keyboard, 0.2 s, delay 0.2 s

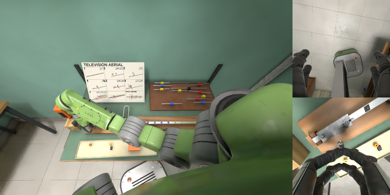R -329 658 236, 0 99 -14, 88 -6 -47, 0, tips 18 -6 146, 18 7 146, -18 5 146, -18 -5 145. L -483 622 -310, 0 100 0, -15 0 99, 126, tips 18 74 147, 18 -74 147, -18 -74 147, -18 74 147. Base. Head -25 55. Camera 756, 0 82 57, 100 0 0

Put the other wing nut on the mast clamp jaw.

R> a4 f2 w5 k1 q8 j1
